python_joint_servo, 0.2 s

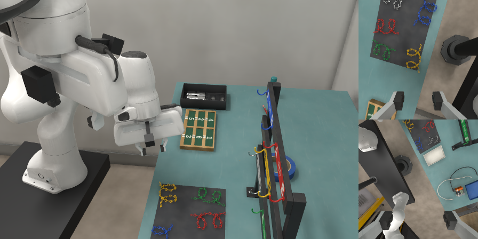R joints 125 -31 -57 88 -26 106 -184, 411 -45 529, -1 3 -100, 93 -37 -2, 80. L joints 35 -38 -42 172 -21 27 -55, 403 321 140, 22 -24 -94, -92 -37 -12, 44. Camera 665 -428 821, -19 79 -59, 97 23 -1
right.servo_j([2.188, -0.543, -0.997, 1.542, -0.446, 1.858, -3.211])
right.gripper.move(0.080)
left.servo_j([0.603, -0.662, -0.733, 2.998, -0.365, 0.476, -0.961])
left.gripper.move(0.044)

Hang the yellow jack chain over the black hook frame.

right.servo_j([2.187, -0.544, -0.994, 1.544, -0.446, 1.858, -3.210])
left.servo_j([0.810, -0.480, -0.878, 2.958, -0.254, 0.353, -1.015])
left.gripper.move(0.024)
